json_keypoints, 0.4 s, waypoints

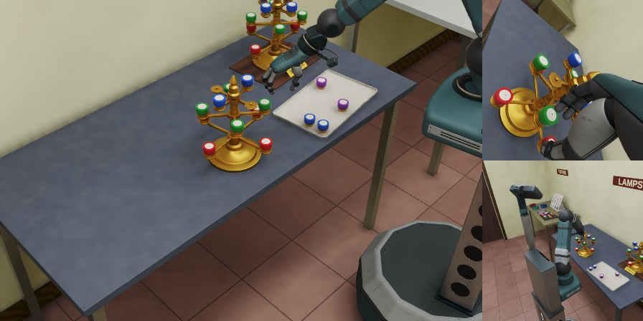R 512 319 243, 14 -9 -99, 69 72 3, 44, tips 15 17 124, 24 77 125, 6 76 125. Base. Camera -246 1562 1240, 44 -61 -66, -81 -59 0
{"arm": {"points": [496.1, 329.2, 361.4, 490.1, 295.6, 242.0, 534.7, 341.7, 244.0], "thumb": [15.1, 17.3, 124.2], "index": [24.1, 76.6, 125.1], "middle": [6.4, 76.3, 124.9]}, "base": [0.0, 0.0, 0.000]}

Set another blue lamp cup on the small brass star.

{"arm": {"points": [483.0, 213.3, 252.6, 481.9, 168.7, 136.6, 529.1, 212.5, 137.2], "thumb": [14.9, 17.6, 124.3], "index": [24.2, 76.2, 125.1], "middle": [6.4, 76.3, 125.0]}, "base": [0.2, 0.0, 0.000]}
